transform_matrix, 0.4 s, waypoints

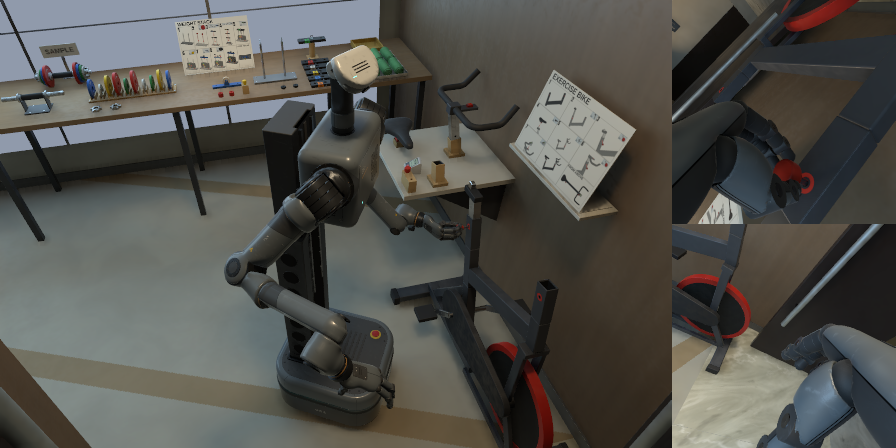R 266 -501 894, 0 0 -100, 96 29 0, 96, tips 17 -13 122, 29 106 123, 6 107 125, -18 107 121. L 396 389 715, 87 50 2, -50 86 9, 19, tips 17 -31 123, 25 -66 125, 6 -67 124, -14 -61 121. Base. Camera 420 -1100 2011, -25 70 -66, 95 32 -3
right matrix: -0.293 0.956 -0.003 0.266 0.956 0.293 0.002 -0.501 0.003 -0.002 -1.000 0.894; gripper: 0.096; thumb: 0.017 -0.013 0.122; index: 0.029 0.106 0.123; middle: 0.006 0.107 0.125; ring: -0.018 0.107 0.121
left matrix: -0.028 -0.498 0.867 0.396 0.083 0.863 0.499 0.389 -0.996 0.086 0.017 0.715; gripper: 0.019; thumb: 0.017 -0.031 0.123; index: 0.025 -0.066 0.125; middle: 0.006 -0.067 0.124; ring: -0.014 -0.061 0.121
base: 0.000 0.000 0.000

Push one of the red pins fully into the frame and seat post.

right matrix: -0.292 0.956 -0.003 0.266 0.956 0.292 0.002 -0.502 0.003 -0.002 -1.000 0.894
left matrix: -0.029 -0.505 0.862 0.405 0.082 0.859 0.506 0.394 -0.996 0.086 0.017 0.715; gripper: 0.005; thumb: 0.020 -0.049 0.117; index: 0.024 -0.054 0.121; middle: 0.006 -0.061 0.122
